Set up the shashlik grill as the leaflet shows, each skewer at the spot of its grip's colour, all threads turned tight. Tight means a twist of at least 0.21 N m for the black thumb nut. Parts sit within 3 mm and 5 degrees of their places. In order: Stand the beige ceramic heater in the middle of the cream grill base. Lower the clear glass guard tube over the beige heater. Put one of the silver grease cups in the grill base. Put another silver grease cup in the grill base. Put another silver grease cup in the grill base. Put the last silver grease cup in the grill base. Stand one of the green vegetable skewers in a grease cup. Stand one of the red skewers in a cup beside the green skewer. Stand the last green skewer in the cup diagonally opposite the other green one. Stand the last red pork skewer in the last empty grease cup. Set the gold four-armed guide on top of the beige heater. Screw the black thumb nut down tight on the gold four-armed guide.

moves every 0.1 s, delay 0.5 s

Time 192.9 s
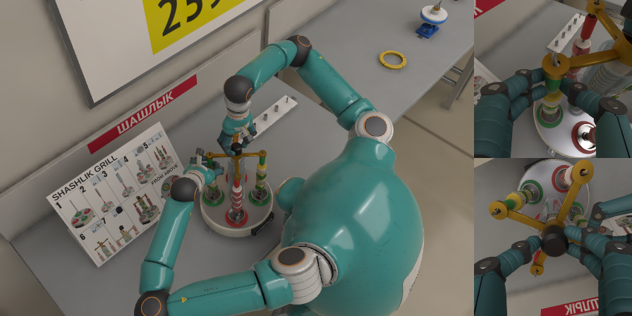C553 R498749444500600500410500455026t500478645i512520647m488522647e542708502 L476767442521557579597500475011t500515645i512487646m488486646e453742322

R501500500500548500500t500515494i500488496m500484495
R501500500500552500500t500517493i500487496m500483495e506487499
R501500501500553500500t500517492i500486495m500482494
R501499501500553500500
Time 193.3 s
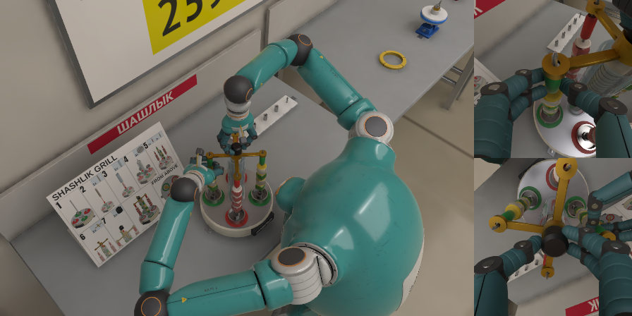C553 R498749444500600500401500487022t500480645i512518646m488521646e543705502 L476767442521557579597500475011t500515645i512487646m488486646e453742322

R501500501500553500500
R501500501500552501500e507485497
R502499500500553501500
R502500500499553500500
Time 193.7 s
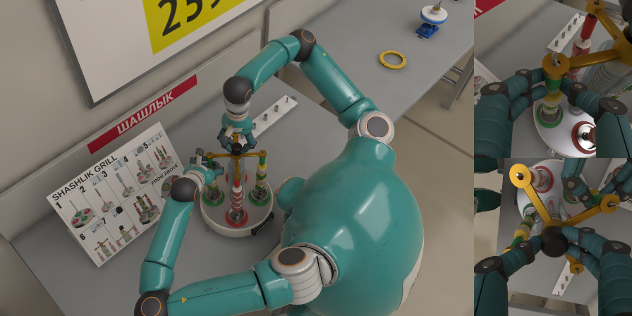C553 R498749444500600500418500557021t500481645i512518646m488521646e545700501 L476767442521557579597500475011t500515645i512487646m488486646e454742322

R502500500499553500500
R502499500499552500500e506487496
R502500500500552500500
R502500499500552500500
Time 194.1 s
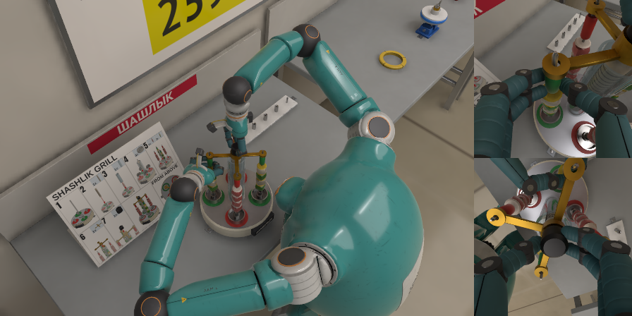C553 R498749444500600500482499598021t500481644i512517646m488520646e547695500 L476767442521557579597500475011t500515645i512487646m488486646e453742322

R502499499500553500500e506486494
R502499499499553500500
R502500499499553501500t500519492i500488495m500485494
R502500499500553501500e507486493
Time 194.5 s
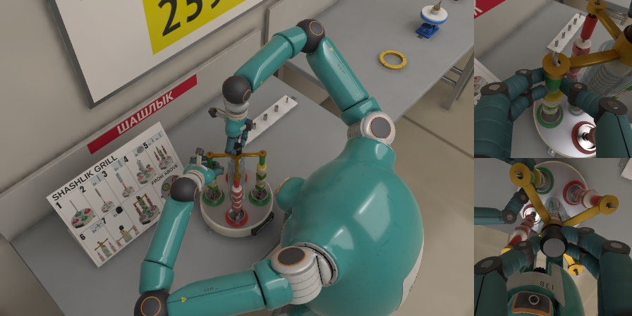C553 R497750444500600500556500583021t500480645i512517646m488520646e549690498 L476767442521557579597500475011t500515645i512487646m488486646e453742323

R501500499500553500500
R501500499500553500500
R501500499500551500500e506485491
R501499499500538500500
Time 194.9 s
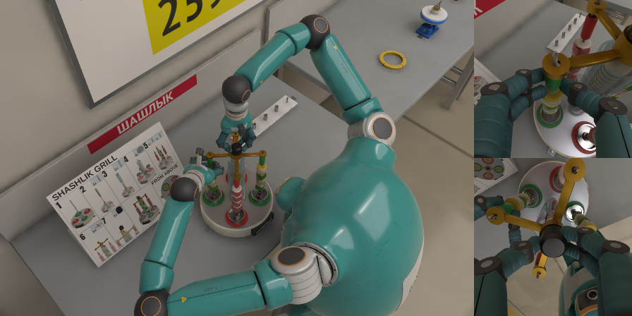C553 R498750445500600500598500520021t500480645i512516646m488519646e551685496 L476767442521557579597500475011t500515645i512487646m488486646e453742322

R501499499500525500500
R501499499500519500500
R501499499500518500500
R501499499500518500500
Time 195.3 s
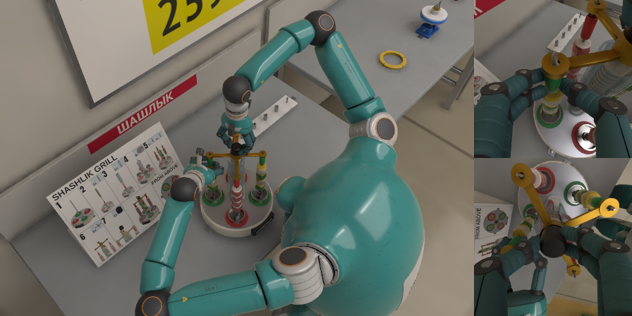C553 R498750445500600500584500446020t500480645i512516646m488519646e554679492 L476767442521557579597500475011t500515645i512487646m488486646e454741322

R501499499500520501500
R501500499500532501500
R500500500500495500500
R499500499500479499500i500490496m500484495
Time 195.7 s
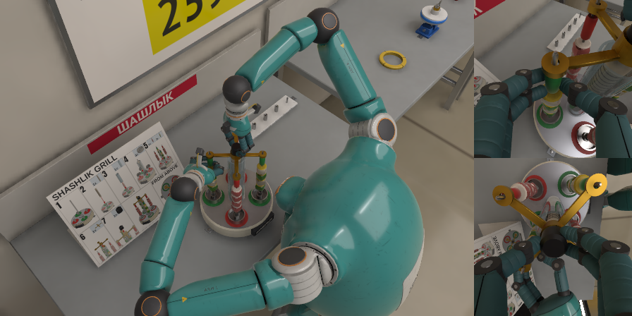C553 R498750445501600500563500422020t500480645i512516646m488519646e555677491 L476767442521557579597500475011t500515645i512487646m488486646e454742322

L500500500
hold
hold
hold
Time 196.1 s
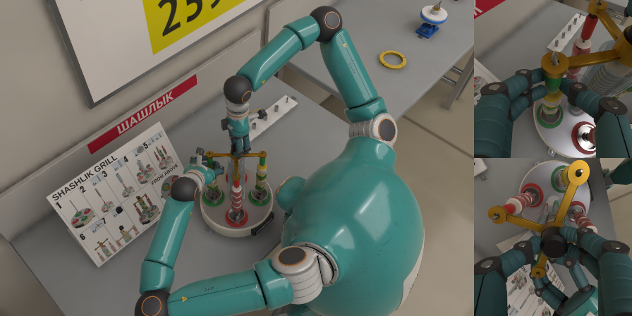C553 R498750445500600500548500412020t500480645i512515645m488519646e555676490 L476767442521557579597500475011t500515645i512487646m488486646e454741323

R500500500500514500500
R500500500500527500500
R500500499500520500500e503492493
R500500499500508500500 Li500509496m500506498
hold
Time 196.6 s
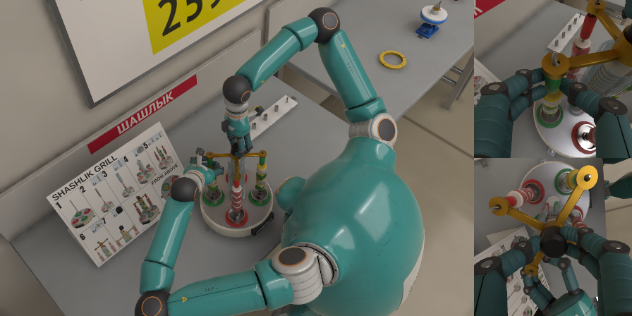C553 R498750445501600500555500416020t500480645i512516645m488519646e555677491 L476767442521557579597500475011t500515645i512487646m488486646e454741322

hold
hold
Rt500510497i500495499m500492498 Lt500495498i500504498m500503499
Rt500501500i500499500m500499500 Lt500501500i500500501m500501500
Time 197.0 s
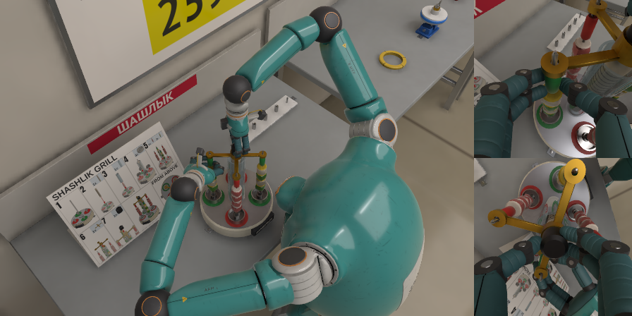C553 R498750445501600500532500405020t500480645i512515645m488520646e556674489 L476767442521557579597500475011t500515645i512487646m488486646e454742323

Rt500499500i500502500m500501500 Lt500502500i500499500m500499500
Rt500498500i500503500m500503500 Lt500503500i500497500m500497500
Rt500497500i500504500m500504500 Lt500503500i500496499m500496500
R499500500t500495500i500509500m500506500 Lt500505500i500494500m500494500
Rt500494500i500511501 Li500495500
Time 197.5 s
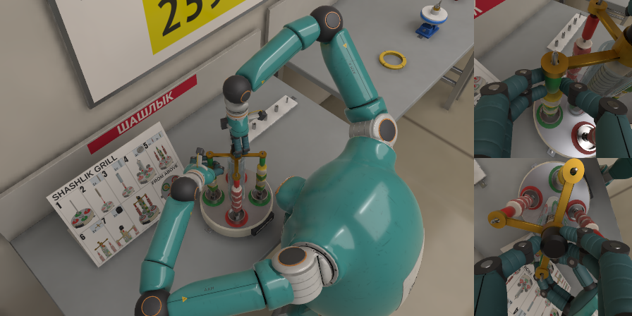C553 R498750445501600500532500405022t500479645i512515646m488520646e556674489 L476767442521557579597500475012t500516645i512486647m488486646e454742323

Rt500497500
Ri500504501 Li500498500
Lm500499500
Ri500499500
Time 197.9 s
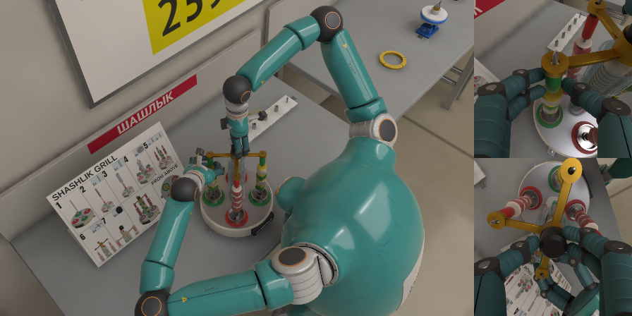C553 R498750445501600500531500405030t500475645i512520646m488524647e556674489 L476767442521557579597500475020t500520645i512482646m488482646e454742322

hold
hold
R500489500t500491500i500508500m500509500 L498494492t500509500i500491500m500491500
R502477501t500489500i500510500m500511500 L496488483t500512500i500488500m500488500
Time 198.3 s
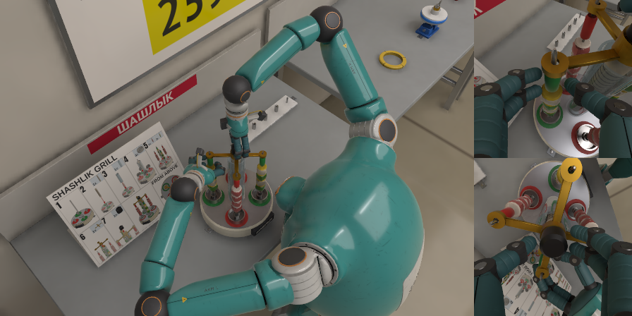C553 R498750445501600500531500405039t500472645i512528647m488527647e556674489 L476767442521557579597500475026t500522645i512479647m488479646e454742322

R507471506 L494482476
R514474513i500505500 L493481472
R524481524 L491477468i500498500
R532488533 L490474465
R536492538 L491474464
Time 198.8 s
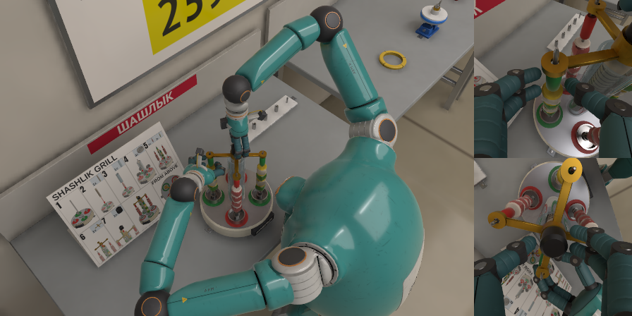C553 R498746445501600500531500405046t500468645i512531647m488531647e557673488 L475765440521557579597500475034t500526645i512475647m488475646e454740319

R538493538 L491475466
R537492537e546511520 L493480473
R533493534 L495487482
R525495527 L497494491
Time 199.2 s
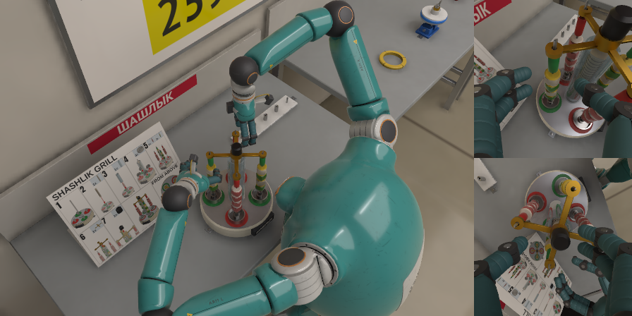C553 R506737452500600500531500405059t500461645i512537647m488538646e570673495 L472756427521557579597500475050t500534645i512467647m488467646e460733305

R517497518
R508498509
R502499503501500500500
hold
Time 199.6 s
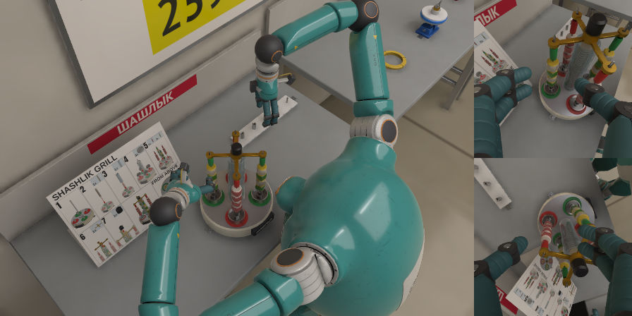C553 R522733468500600499531499405060t500461645i512537647m488538646e590678505 L469746414521557579597500475050t500534645i512467647m488467646e467727294

R500500499
hold
hold
hold
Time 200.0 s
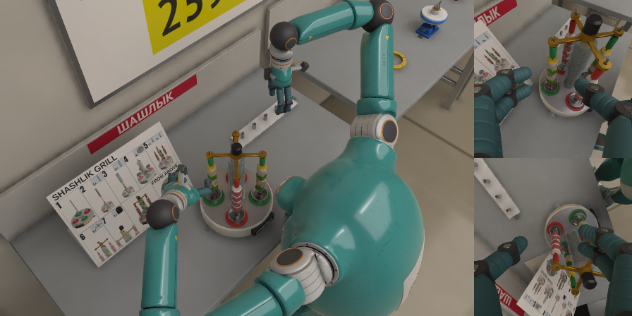C553 R528732475500600500531499405060t500461645i512537647m488538646e595681507 L468745413521557579597500475050t500534645i512467647m488467646e467726294

hold
hold
hold
hold
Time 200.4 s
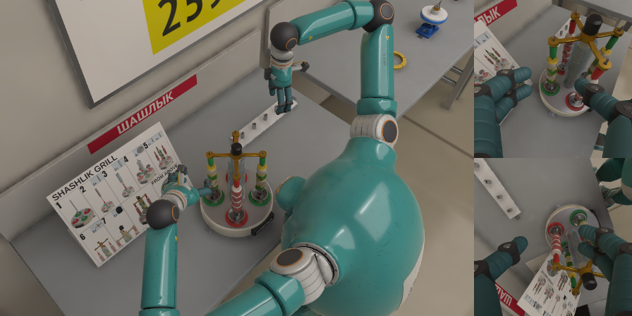C553 R528732475500600500531500405060t500461645i512537647m488538646e595681507 L468745413521557579597500475050t500534645i512467647m488467646e467726294

hold
hold
hold
hold
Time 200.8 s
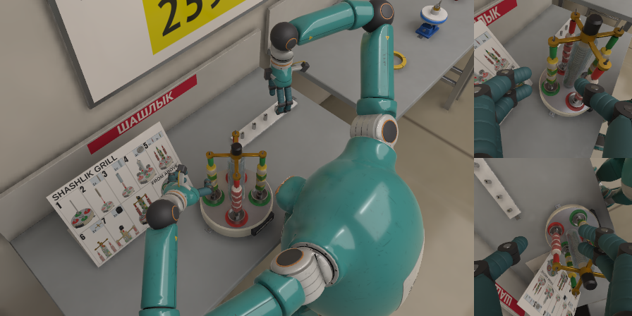C553 R528732475500600500531500405060t500461645i512537647m488538646e595681507 L468745413521557579597500475050t500534645i512467647m488467646e467726294

hold
hold
hold
hold
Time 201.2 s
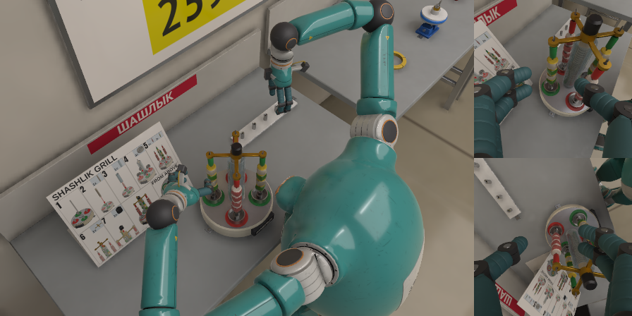C553 R528732475500600500531500405060t500461645i512537647m488538646e595681507 L468745413521557579597500475050t500534645i512467647m488467646e467726294

done
